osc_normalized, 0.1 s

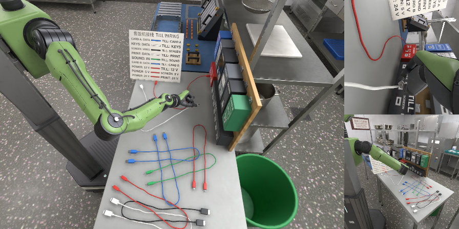R 478 -517 895, 47 -61 -64, 84 54 10, 0, tips -3 38 121, 17 54 124, 7 45 63, -10 43 55. Base. Camera -77 -841 1628, 46 39 -79, 67 -74 2

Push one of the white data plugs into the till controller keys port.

[-0.031, 0.008, -0.022, -0.050, 0.030, 0.048, 0.99, 0.000, 0.000, 0.000, 0.000, 0.000, 0.000, 0.000, 0.000, 0.000, 0.000, 0.000, 0.000, 0.000, 0.000, 0.000]
